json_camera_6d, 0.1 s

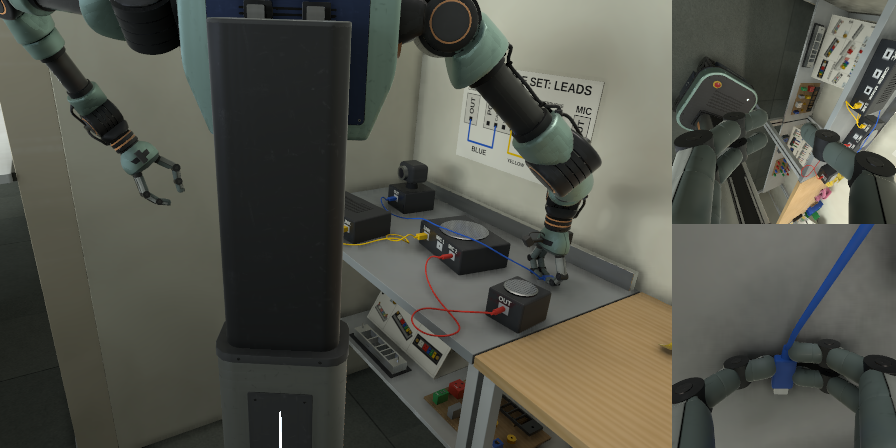R 528 144 1271, -3 92 39, -23 -39 89, 10, tips 0 -14 129, 12 11 130, -12 13 130. L -411 -76 1257, 55 72 42, 66 -68 32, 30, tips 0 24 146, 12 -23 147, -12 -23 147. Base. Camera 608, 3 -92 -39
{"right": {"position": [0.528, 0.144, 1.271], "rotation": [-0.972, 0.065, -0.225, -0.233, -0.389, 0.892], "gripper": 0.010, "thumb": [0.000, -0.014, 0.129], "index": [0.012, 0.011, 0.130], "middle": [-0.012, 0.013, 0.130]}, "left": {"position": [-0.411, -0.076, 1.257], "rotation": [-0.521, -0.099, 0.848, 0.656, -0.682, 0.324], "gripper": 0.030, "thumb": [0.000, 0.024, 0.146], "index": [0.012, -0.023, 0.147], "middle": [-0.012, -0.023, 0.147]}, "base": [0.000, 0.000, 0.000]}

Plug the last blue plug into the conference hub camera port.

{"right": {"position": [0.528, 0.138, 1.268], "rotation": [-0.972, 0.065, -0.226, -0.233, -0.387, 0.892], "gripper": 0.000, "thumb": [0.000, -0.001, 0.121], "index": [0.012, 0.001, 0.124], "middle": [-0.012, 0.002, 0.124]}, "left": {"position": [-0.411, -0.076, 1.257], "rotation": [-0.521, -0.099, 0.848, 0.655, -0.683, 0.323], "gripper": 0.030, "thumb": [0.000, 0.024, 0.146], "index": [0.012, -0.023, 0.147], "middle": [-0.012, -0.023, 0.147]}, "base": [0.000, 0.000, -0.001]}
